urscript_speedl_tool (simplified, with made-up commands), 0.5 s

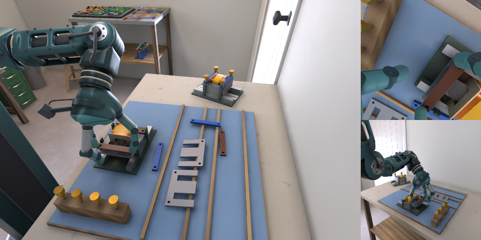R -183 364 326, -3 98 -18, 21 19 96, 75, tips 0 -25 148, 47 27 153, -51 29 152. Base. Camera 455, -2 64 77, 100 3 0

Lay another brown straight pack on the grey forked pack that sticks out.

speedl(in_tool([0.005, 0.001, 0.002, 0.00, 0.00, 0.01]), a=5)
rq_move(151)
set_thumb([0.000, 0.000, 0.000])
set_index([0.000, 0.000, 0.000])
set_middle([0.000, 0.000, 0.000])
set_base([0.000, 0.000, 0.000])
